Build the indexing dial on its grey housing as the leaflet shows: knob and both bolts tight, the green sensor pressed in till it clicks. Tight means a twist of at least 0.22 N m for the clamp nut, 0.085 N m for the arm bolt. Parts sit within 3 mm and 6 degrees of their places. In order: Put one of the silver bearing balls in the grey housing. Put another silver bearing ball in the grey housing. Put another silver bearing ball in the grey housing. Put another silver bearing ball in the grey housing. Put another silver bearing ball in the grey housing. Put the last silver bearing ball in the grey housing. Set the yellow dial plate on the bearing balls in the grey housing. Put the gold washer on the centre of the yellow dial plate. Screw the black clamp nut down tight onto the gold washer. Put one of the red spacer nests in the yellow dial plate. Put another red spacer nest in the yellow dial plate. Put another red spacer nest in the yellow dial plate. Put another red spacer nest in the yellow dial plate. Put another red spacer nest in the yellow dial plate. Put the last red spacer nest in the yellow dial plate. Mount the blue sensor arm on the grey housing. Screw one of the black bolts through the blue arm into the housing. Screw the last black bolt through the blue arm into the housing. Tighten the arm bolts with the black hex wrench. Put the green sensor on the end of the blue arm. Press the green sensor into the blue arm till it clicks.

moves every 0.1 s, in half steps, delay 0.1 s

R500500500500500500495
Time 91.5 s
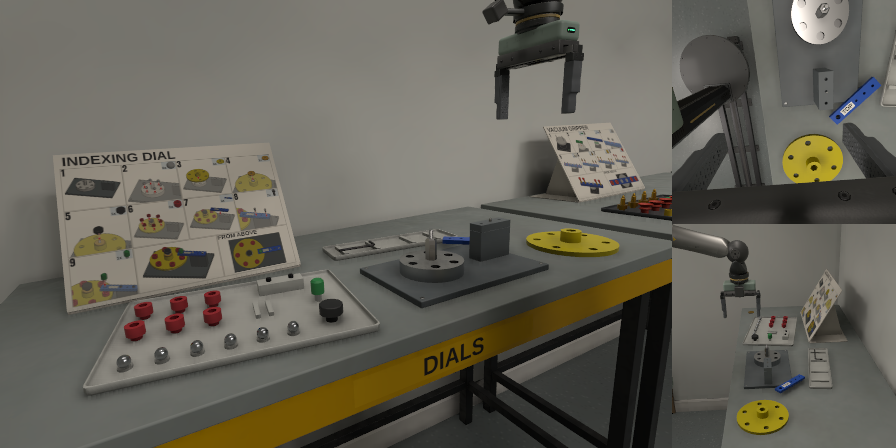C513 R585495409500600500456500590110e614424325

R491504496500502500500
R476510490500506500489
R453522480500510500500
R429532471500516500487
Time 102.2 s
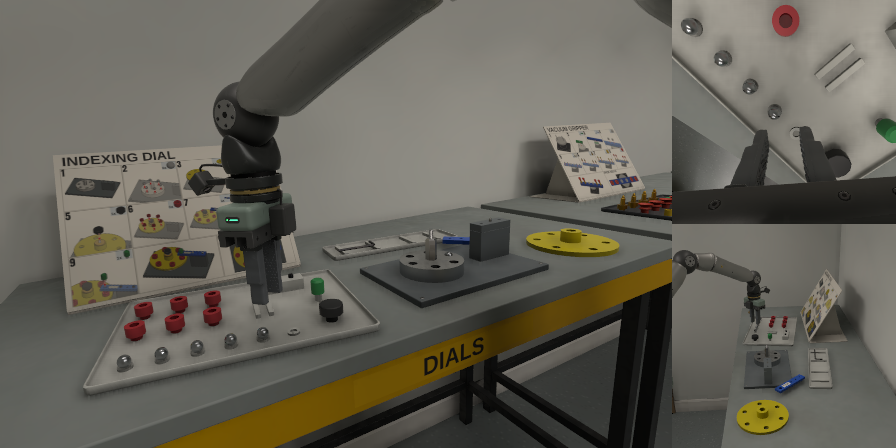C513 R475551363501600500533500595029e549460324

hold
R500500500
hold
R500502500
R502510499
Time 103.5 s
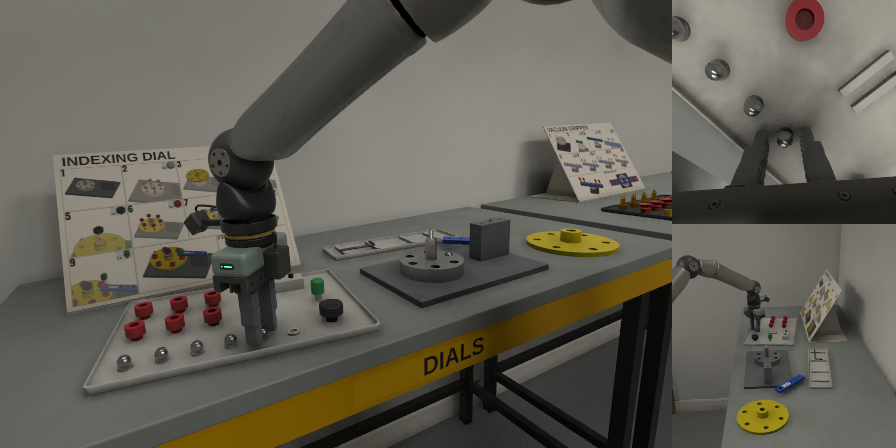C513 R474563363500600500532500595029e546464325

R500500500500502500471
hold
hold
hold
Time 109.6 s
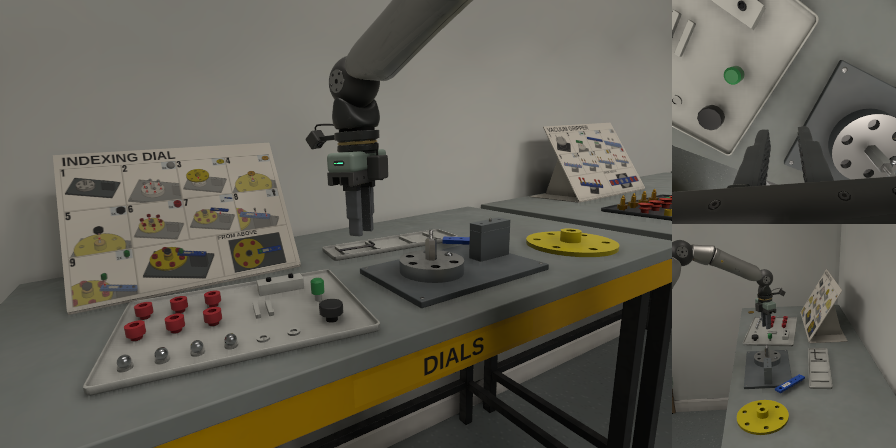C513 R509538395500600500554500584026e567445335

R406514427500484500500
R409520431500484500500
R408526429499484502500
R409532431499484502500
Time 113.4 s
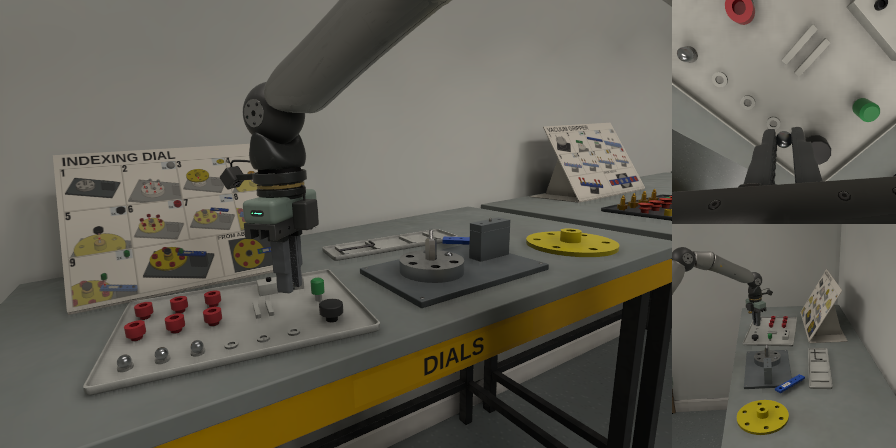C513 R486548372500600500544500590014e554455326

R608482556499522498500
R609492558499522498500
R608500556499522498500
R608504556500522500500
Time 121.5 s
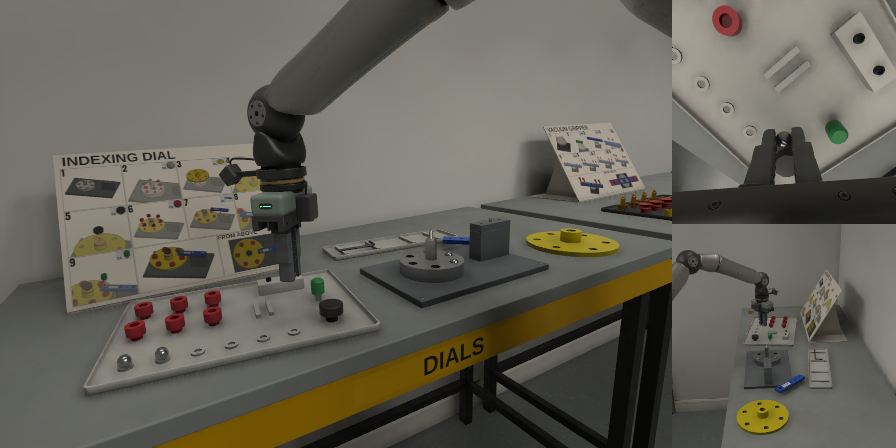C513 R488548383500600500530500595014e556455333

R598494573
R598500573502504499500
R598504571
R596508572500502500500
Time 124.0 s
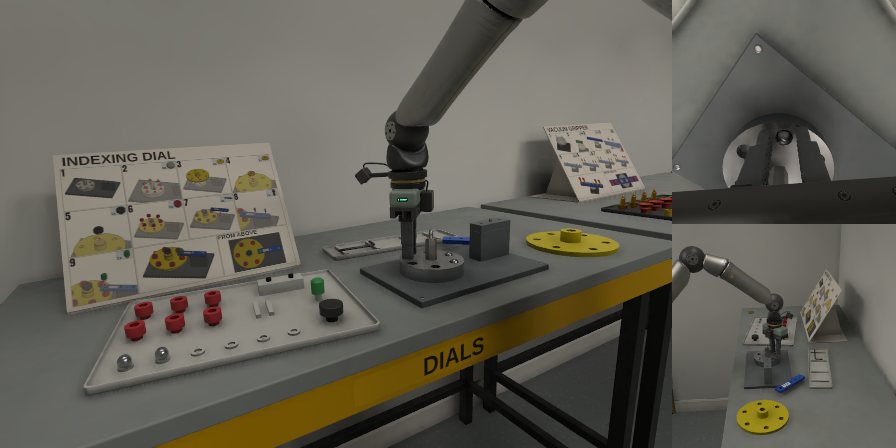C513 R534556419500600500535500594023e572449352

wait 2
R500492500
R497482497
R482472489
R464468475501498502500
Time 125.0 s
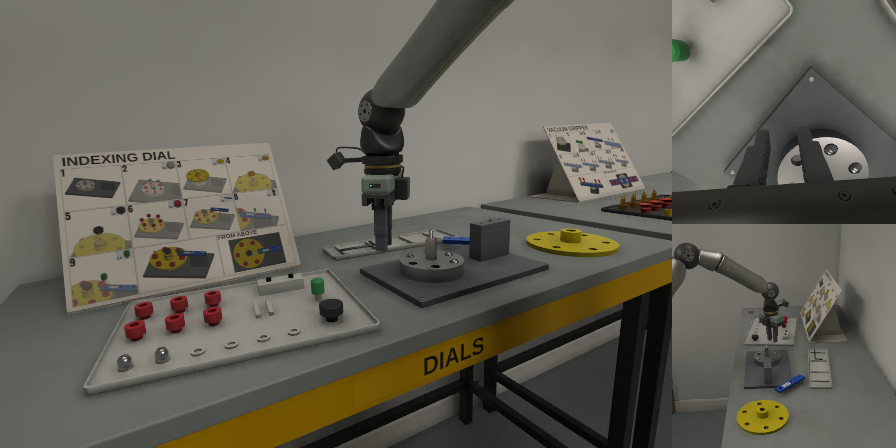C513 R516547406498600501533499594026e568447343

R403490432501496504500
R403492430501496504500
R401494431502496506500
R403498432502496506503
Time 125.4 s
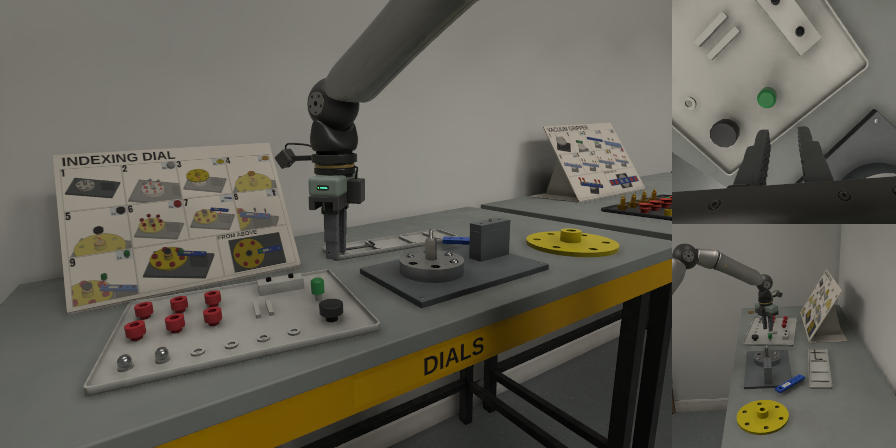C513 R495545390495600502530499595026e561450336

R403502432501496504500
R401506431501496504500
R401510433502496506500
R403512432500496506500
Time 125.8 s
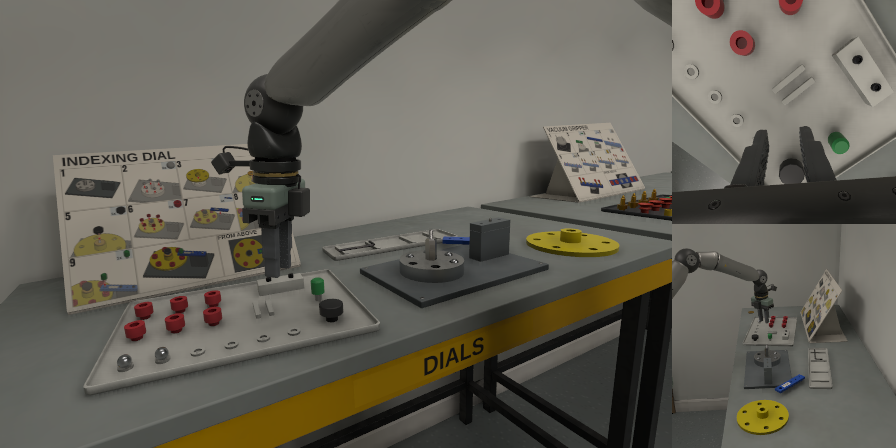C513 R473546375492600503527499596029e552458330

R403516432500496506500
R404520434501496504500
R411520438501496504500
R424520445501496504500
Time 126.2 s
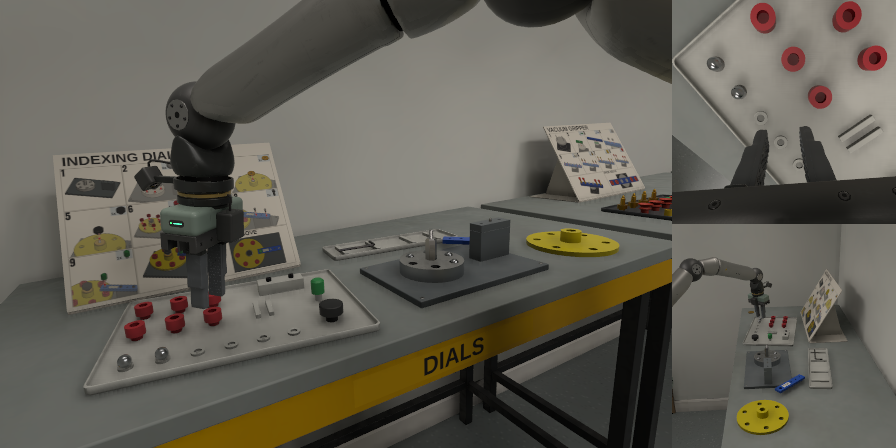C513 R453550360489599503524500597029e541472326

R443516460501498504500
R461510474
R482504489
R494502495
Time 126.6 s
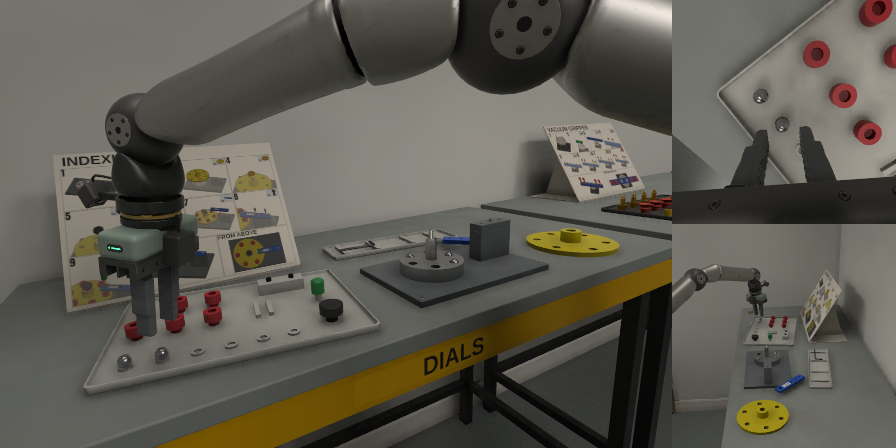C513 R444553353487599504523500597029e537481324

hold
hold
R501510502
R501520502
R501532502
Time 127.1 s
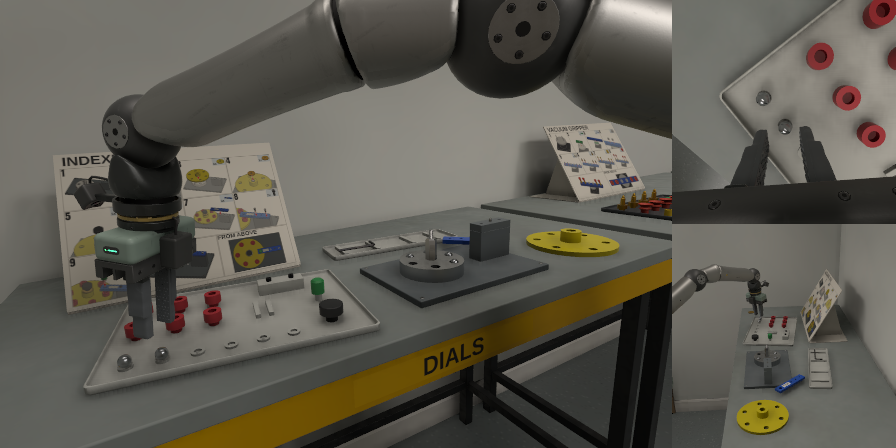C513 R444554353487599503523500597029e536482324

R500538500
R500534500
R500526500
R500514500
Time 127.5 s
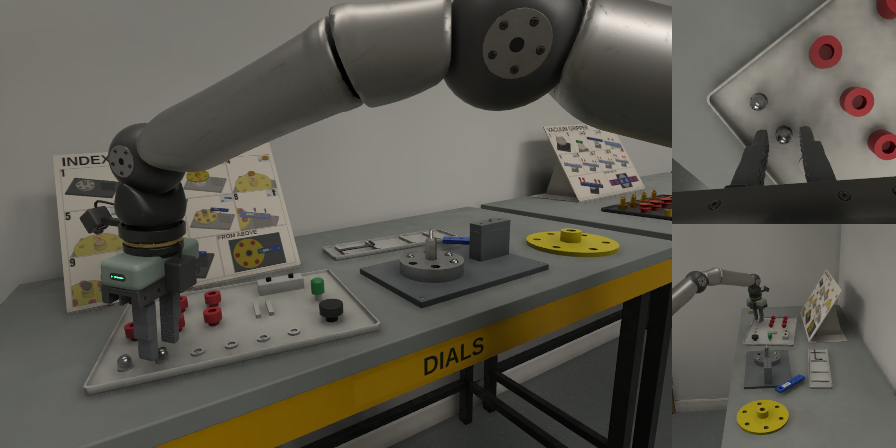C513 R444561353487599503523500597029e535484325

hold
hold
R500500500501500502471
hold
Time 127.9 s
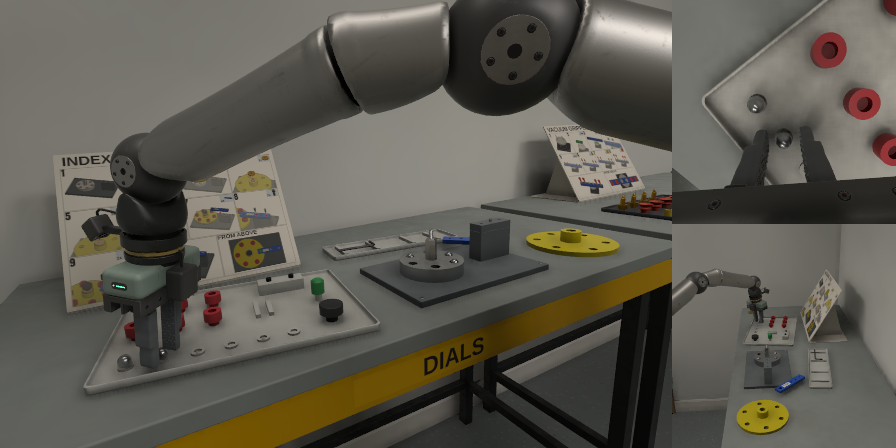C513 R444563353487599503523500597029e535484325

hold
R500500500
hold
hold
R500490500
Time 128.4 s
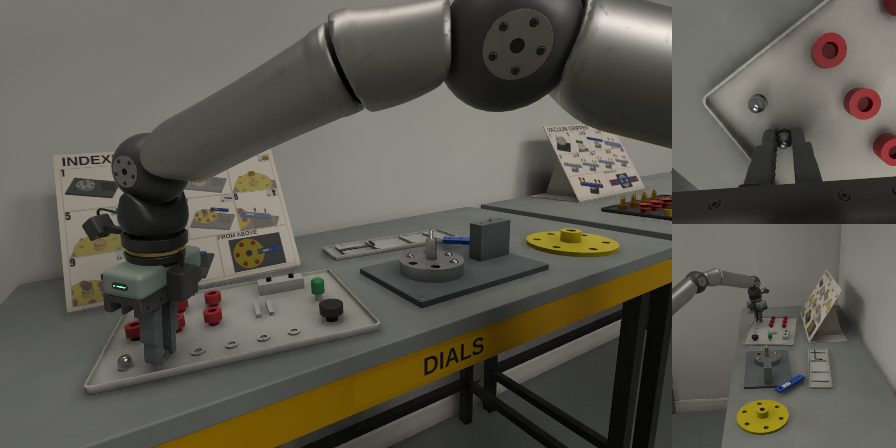C513 R444563353486599504523500597014e536484324

R502478501
R517468510499502498500
R539462520499506498500e521450494
R568462532499512498500e536424494
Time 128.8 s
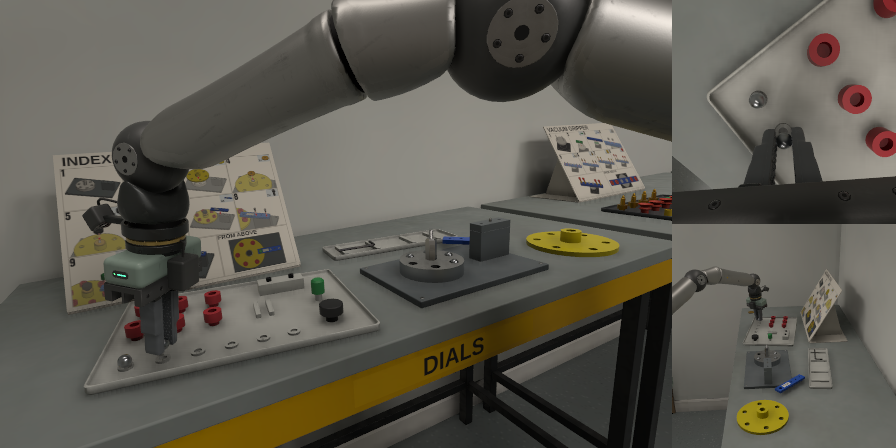C513 R445558354487599504524500597014e537481324

R590466543499516496500e547416497
R602472551498518494500e551420502
R604478551498518494500e551430504
R606482550498518494500
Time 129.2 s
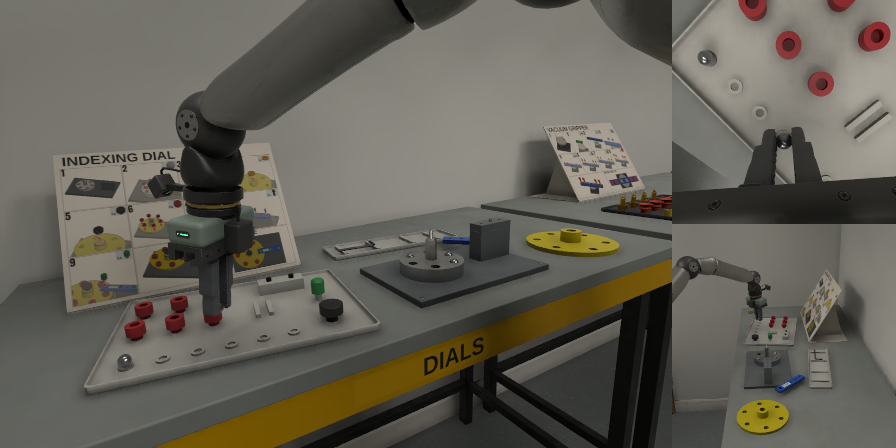C513 R463551363489599504535500594014e546463324

R607486552496520495500
R607490552497520497500
R607496552498518494500
R606500550498518494500
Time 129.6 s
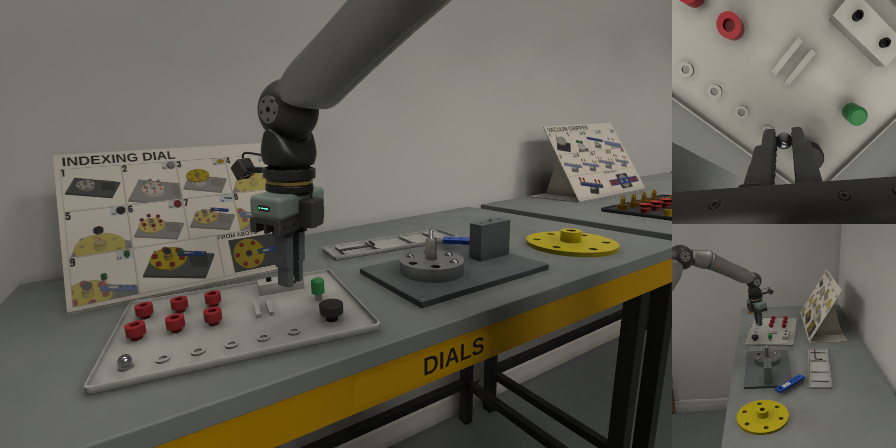C513 R486548375492600504548501588014e558451326

R606502550496520495500
R606504550497520497500
R606506550499518496500
R607508552498518494500
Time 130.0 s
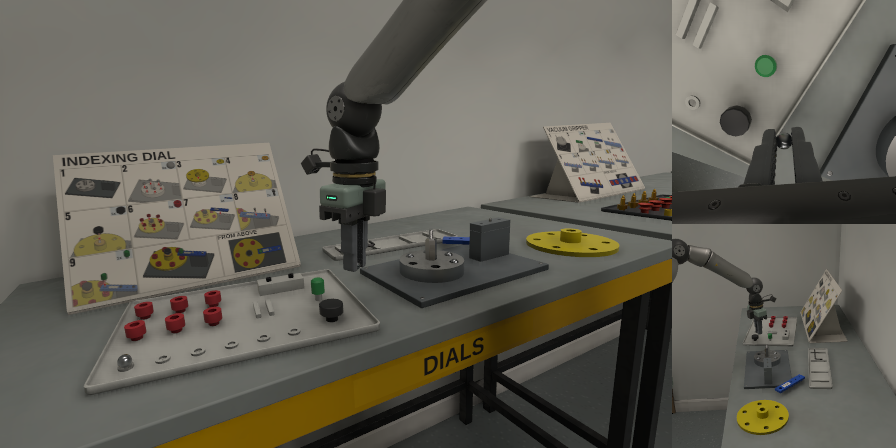C513 R513549388496600502561500579014e569442331

R604508551496518495500
R597508547497518497500
R585508540498516499500
R563506530498512499500
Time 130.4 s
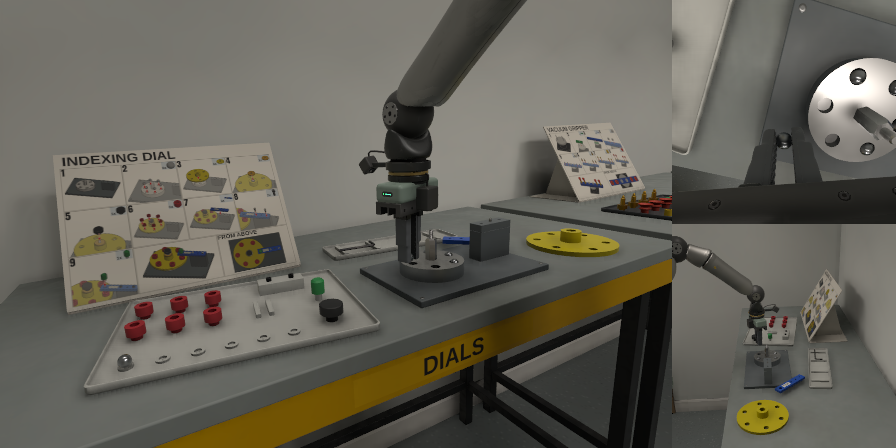C513 R535551399499600501572500570014e575440336

R542506521499508498500
R522504510
hold
hold
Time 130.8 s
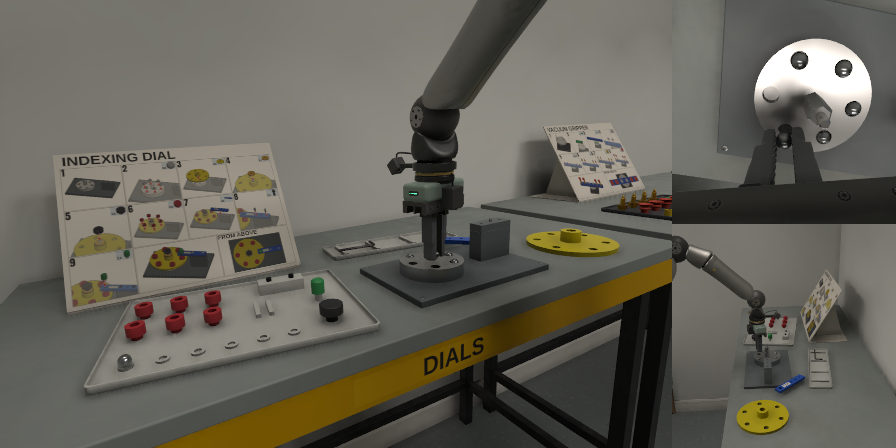C513 R543552403500600500575500566014e577439338

hold
R500508500
R500516500
R500520500
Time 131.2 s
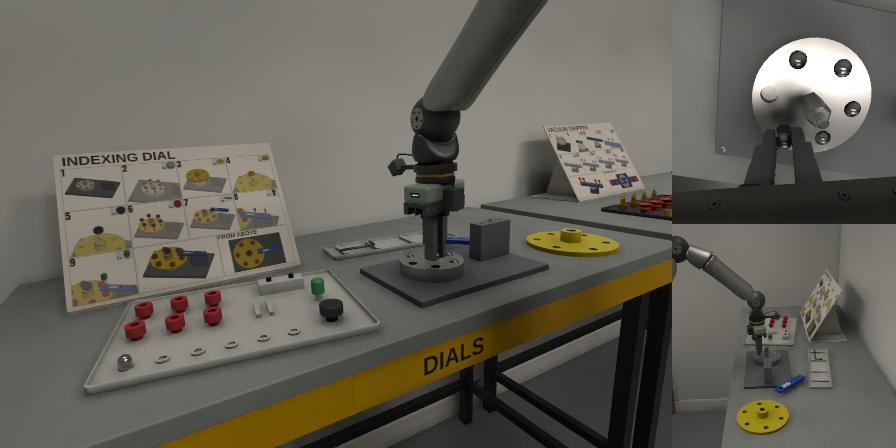C513 R543553403500600500575500566014e576440338

R498516501
R499510498
hold
R500500500
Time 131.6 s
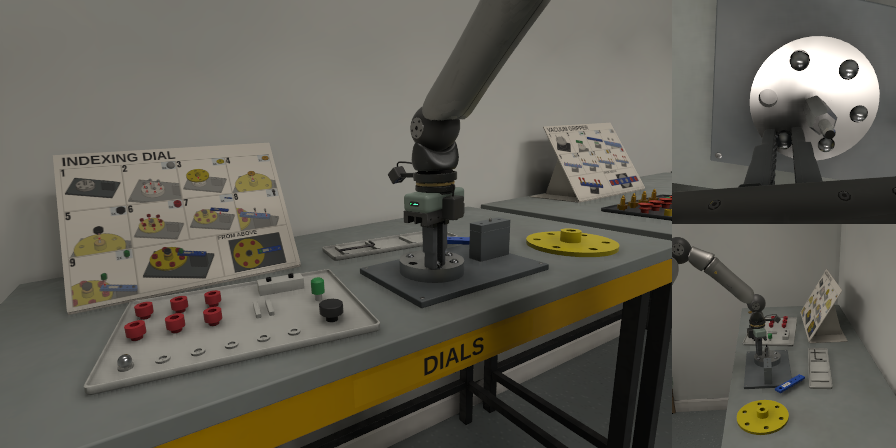C513 R543556403500600500575500566014e575441339

hold
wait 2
R500500500499500498510
R500500500499500498509
hold
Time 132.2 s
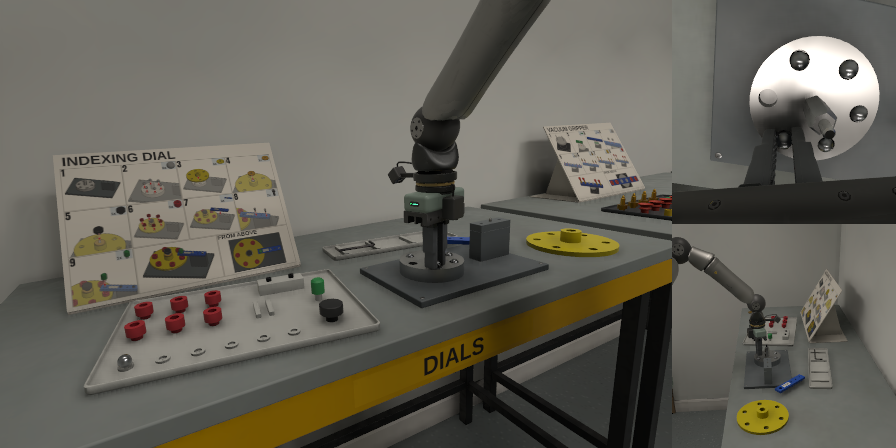C513 R542556403500600500575500566019e575441339

hold
hold
hold
R500492500
R498482499
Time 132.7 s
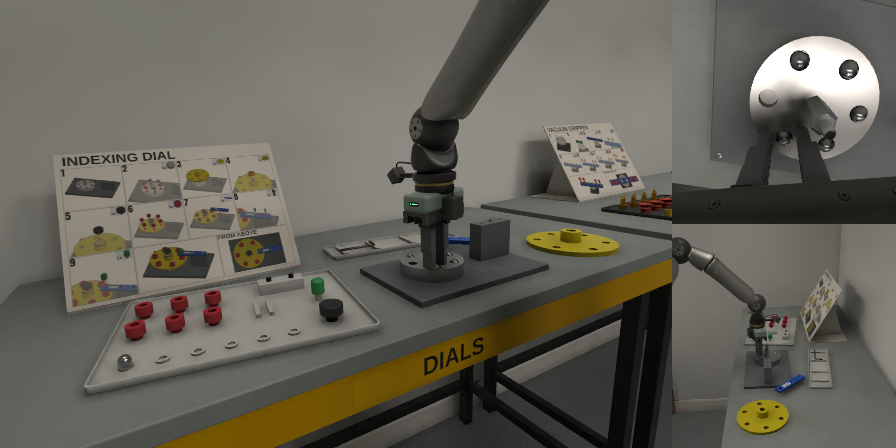C513 R542555403501600500575499566023e575441339

R483470492501498502500
R462464484501494504500
R435466469503488503500
R410474457505484503503
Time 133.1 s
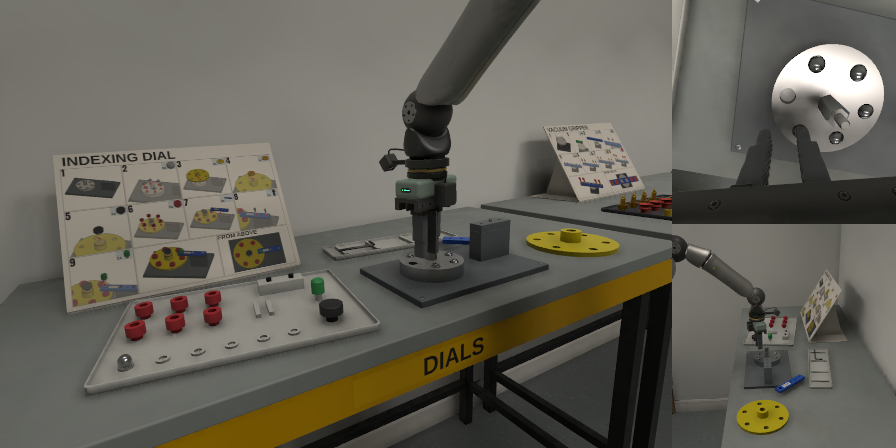C513 R537549400499600501573500569023e576439337

R397484453506482505500
R394490452504482505500
R394494452504482505500
R394496452504482507500
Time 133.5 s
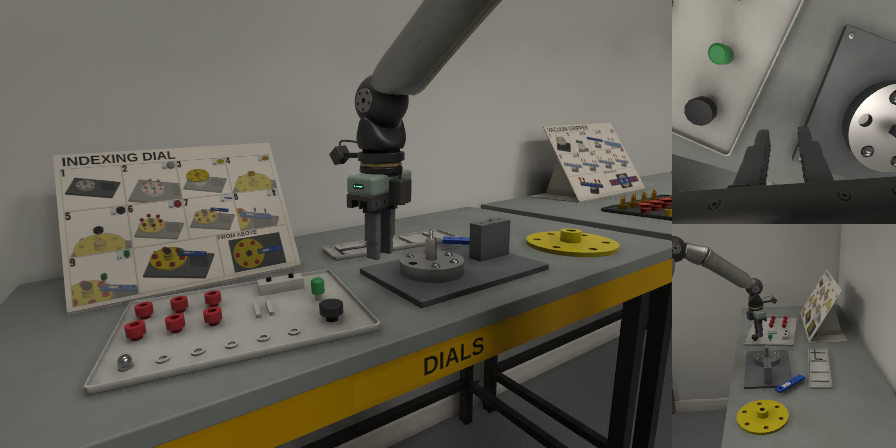C513 R514545389495600504563500578026e571441331

R394500452504482507500
R392500452504482507503
R394500452504482507500
R394500452504484507500
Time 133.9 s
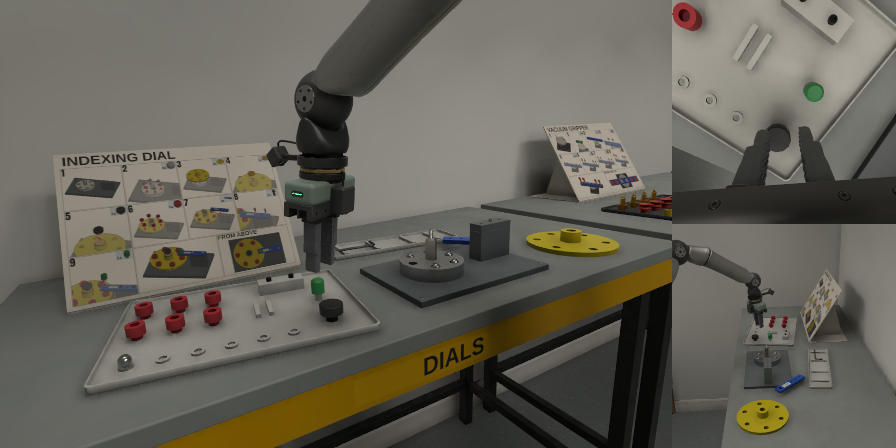C513 R488545377489599506550500587029e561448326

R394500452504484507500
R394502450504482507500e453544482
R394506452502482508500e452552485
R394510450502482508500
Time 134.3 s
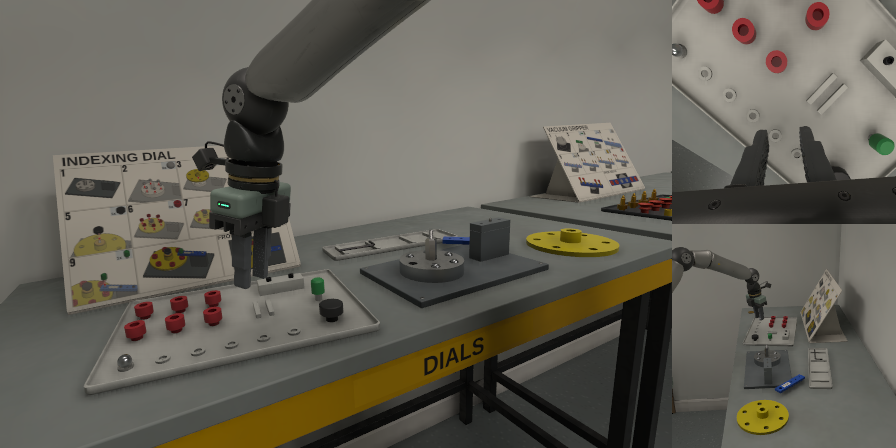C513 R465546366484598507538500592029e550458323

R394514452503482510500
R396516451503482510500
R406520457502484508500
R418524463502486506500
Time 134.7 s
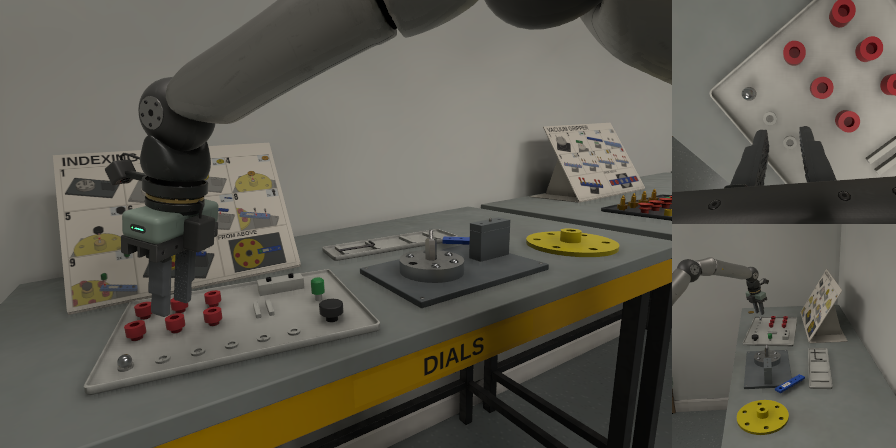C513 R443549355478597506526500597029e540474322

R440520474502490506500
R460516483499494504500
R481506491
hold
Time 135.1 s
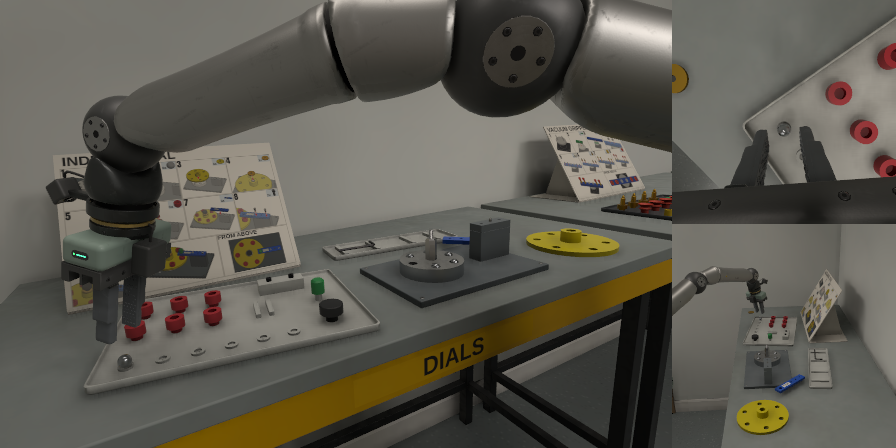C513 R434552350475597505521500598029e535485323

R500498500
hold
R500502500
R500510500
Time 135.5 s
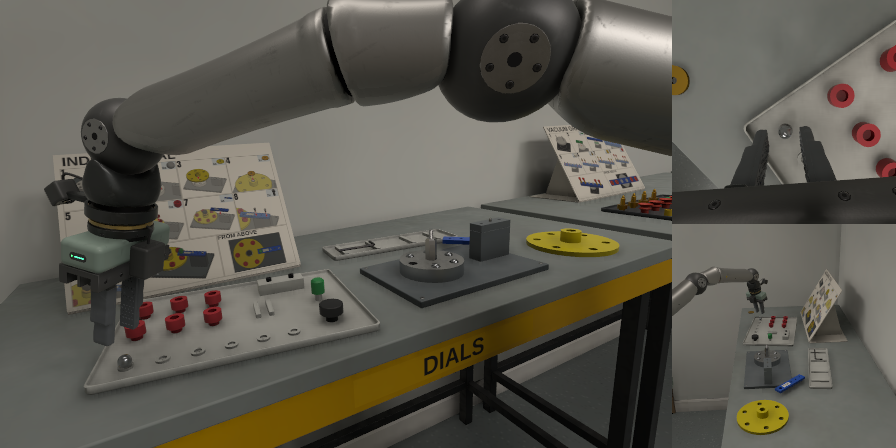C513 R433553350475597505521500598029e535486323

R498520501
R498532501
R500538500
R500536500502498499500
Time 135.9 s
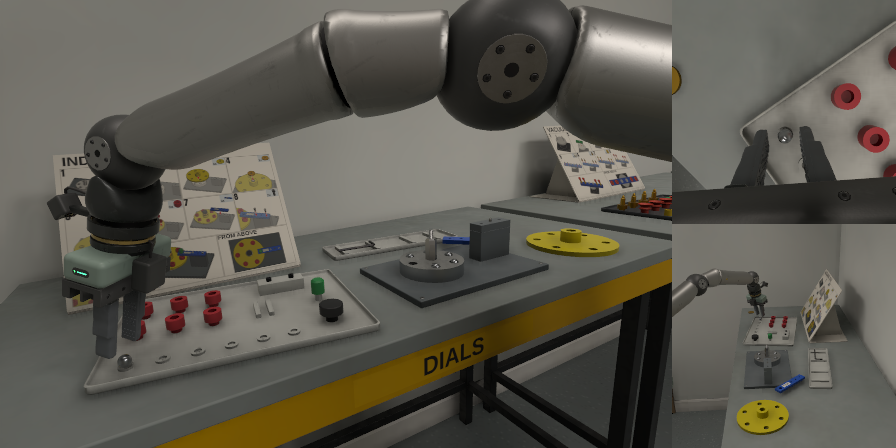C513 R433558350475597505521501598029e534487323

R500526500
R500514500
hold
R500500500
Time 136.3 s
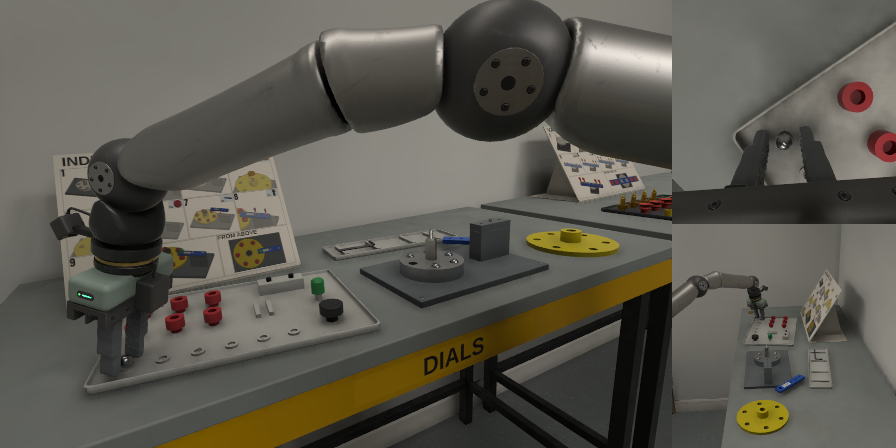C513 R433563350475597505520500598029e533489323

R500498500500500500471
hold
R500500500
hold
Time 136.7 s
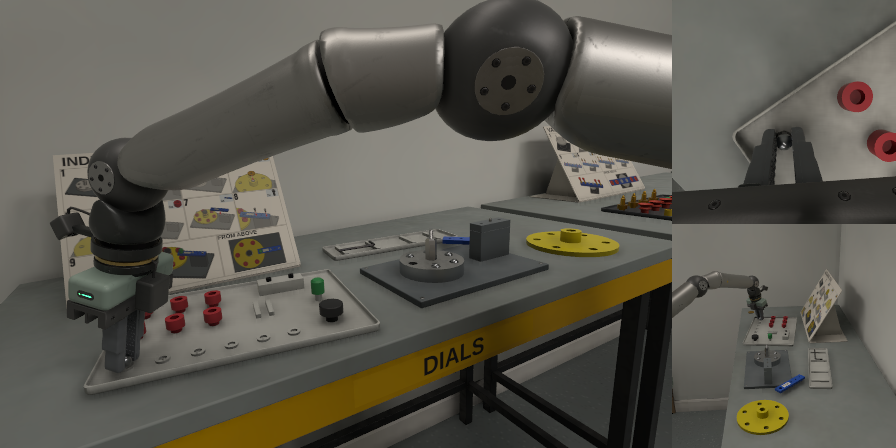C513 R433562350475597505520500598014e533489323

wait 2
R500490500
R503480503
R518466511500502500500
R540458524499504498500
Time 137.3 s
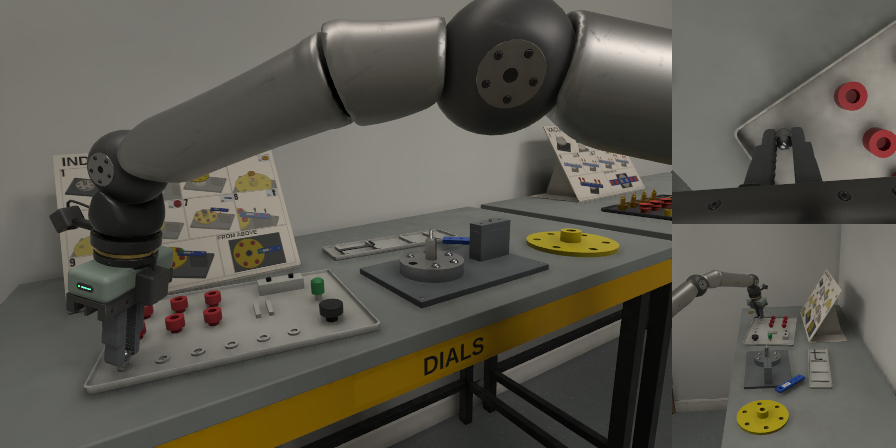C513 R435558351475597506520500598014e535485323

R569456538498506494500
R590462551498508492500
R602466558498508492500
R607470560498508492500
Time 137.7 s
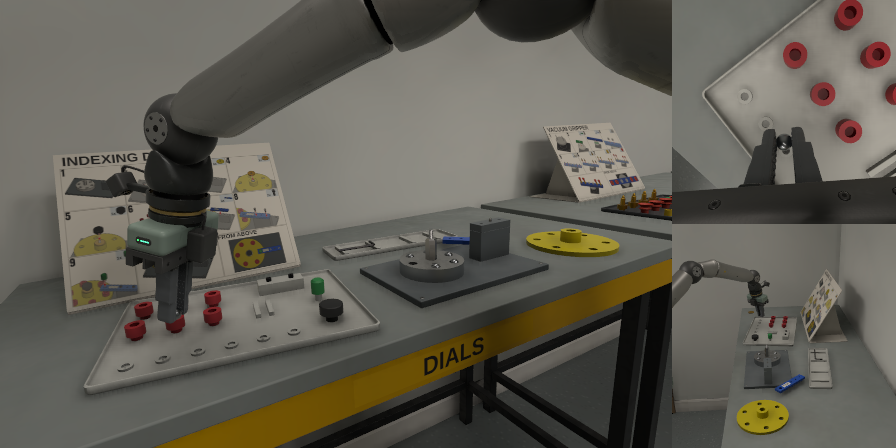C513 R453550362479598506526500597014e545466325

R607478560497508490500
R607484560497508490500
R607488560497508490500
R610492562497508490500
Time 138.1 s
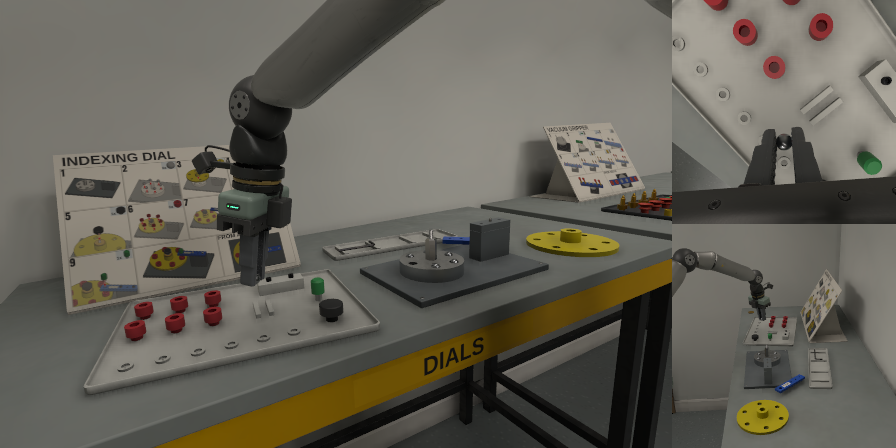C513 R473546374484599505531500595014e553456328

R608500562497508490500
R607504560497510490500e534474517
R607508560496510493500e532478518
R607510560496508493500e532482524
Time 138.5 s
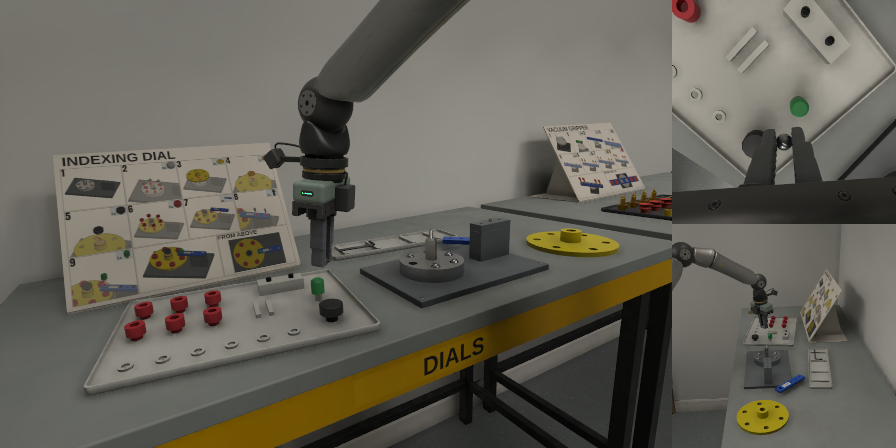C513 R500546389491600503538500593014e565447333

R607514560497508490500e531486528
R605514559497508490500e527490530
R599516554496508493500
R589516549496506495500
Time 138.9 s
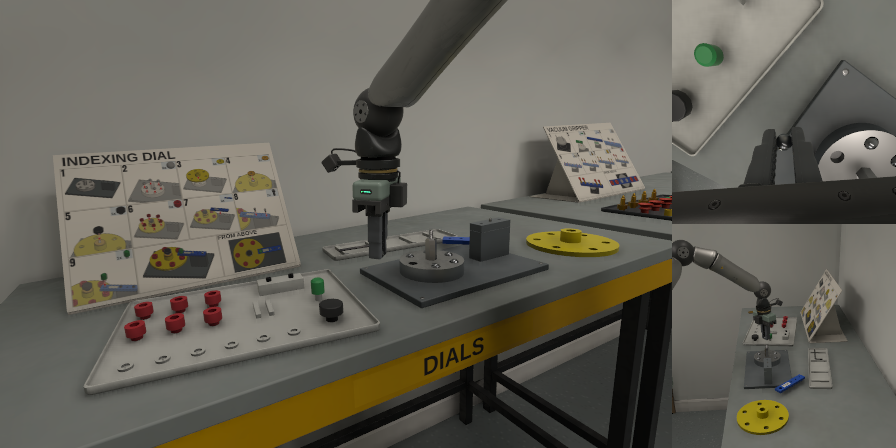C513 R520549401497600501543500590014e569444338

R567512537498504494500
R543508525499504496500
R520504511
R507500504
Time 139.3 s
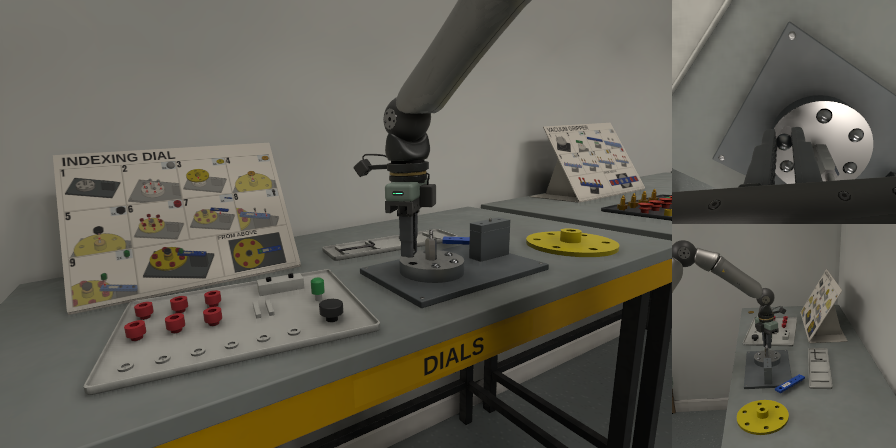C513 R533552409500600500546500589014e573444344

R500500500
hold
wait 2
R500508500
R500516500
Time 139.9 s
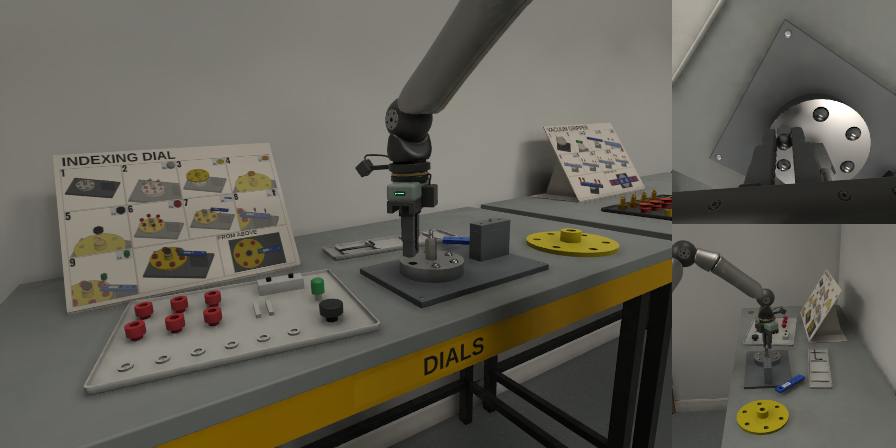C513 R533552409500600500546500589014e573444344

R500520500
R500518500
R500510500
hold
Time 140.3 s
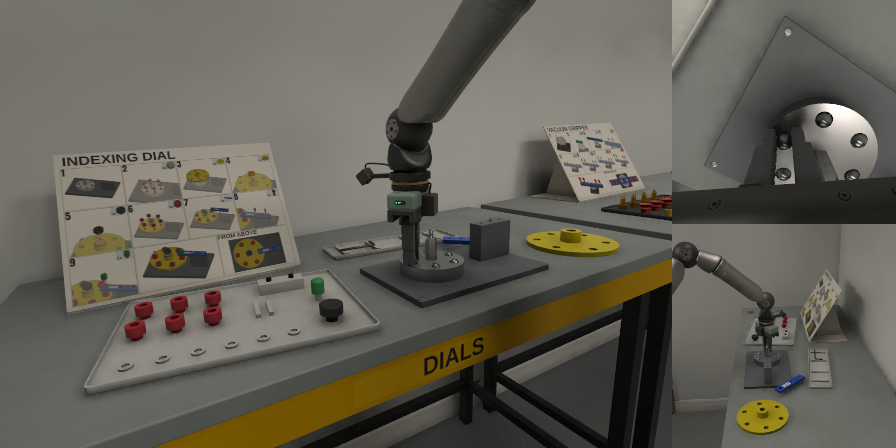C513 R533556409500600500546500589014e572446345

hold
R500500500500500500510
R500500500500500500509
hold
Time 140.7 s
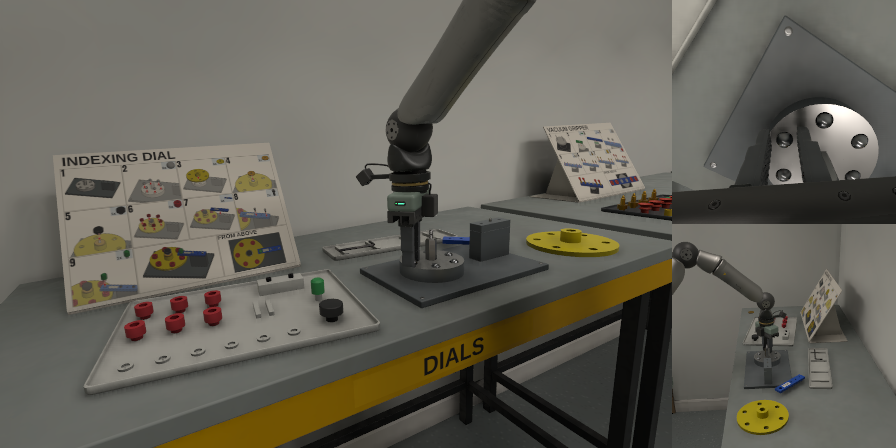C513 R533556409500600500546500589023e572446345

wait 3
R500492500
R500480500
R500456500
R505434503500502500503
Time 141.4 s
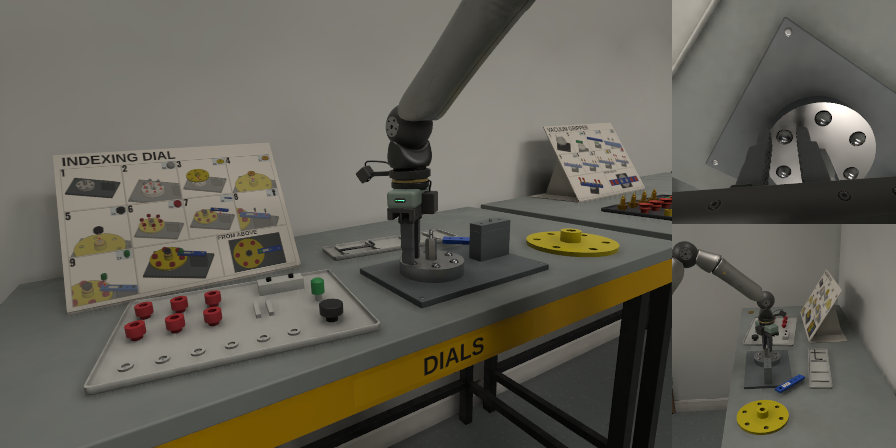C513 R533553408500600500546500589023e573444344

R521412508500508500500
R537402514500512500506
R564412525499520498500
R585432534499528498508
